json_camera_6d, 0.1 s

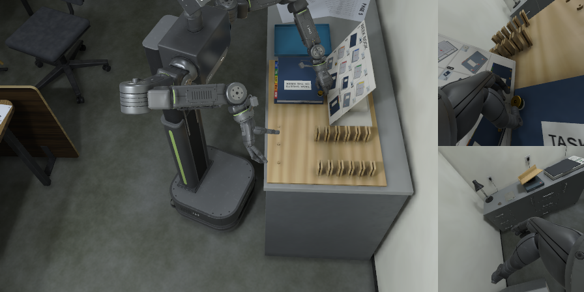R 161 1 1330, 87 41 27, -41 91 -8, 81, tips 13 -10 103, 18 89 104, 3 90 105, -11 90 102, -24 88 86. L 487 -260 2028, 8 56 82, -43 -72 54, 18, tips 14 -18 91, 14 -61 91, 6 -37 62, -8 -34 56, -18 -33 50. Base. Camera 1624, -8 -56 -82
{"right": {"position": [0.161, 0.001, 1.330], "rotation": [0.283, 0.041, -0.958, -0.407, 0.910, -0.082], "gripper": 0.081, "thumb": [0.013, -0.010, 0.103], "index": [0.018, 0.089, 0.104], "middle": [0.003, 0.090, 0.105], "ring": [-0.011, 0.090, 0.102], "little": [-0.024, 0.088, 0.086]}, "left": {"position": [0.487, -0.260, 2.028], "rotation": [-0.899, 0.398, -0.184, -0.431, -0.723, 0.540], "gripper": 0.018, "thumb": [0.014, -0.018, 0.091], "index": [0.014, -0.061, 0.091], "middle": [0.006, -0.037, 0.062], "ring": [-0.008, -0.034, 0.056], "little": [-0.018, -0.033, 0.050]}, "base": [0.000, 0.000, 0.000]}

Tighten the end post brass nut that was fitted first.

{"right": {"position": [0.160, 0.000, 1.331], "rotation": [0.283, 0.041, -0.958, -0.406, 0.910, -0.081], "gripper": 0.081, "thumb": [0.013, -0.010, 0.103], "index": [0.018, 0.089, 0.104], "middle": [0.003, 0.090, 0.105], "ring": [-0.011, 0.090, 0.102], "little": [-0.024, 0.088, 0.086]}, "left": {"position": [0.487, -0.259, 2.030], "rotation": [-0.898, 0.400, -0.183, -0.431, -0.721, 0.542], "gripper": 0.018, "thumb": [0.013, -0.018, 0.091], "index": [0.013, -0.061, 0.091], "middle": [0.006, -0.037, 0.062], "ring": [-0.008, -0.034, 0.055], "little": [-0.018, -0.033, 0.049]}, "base": [0.000, 0.000, 0.000]}
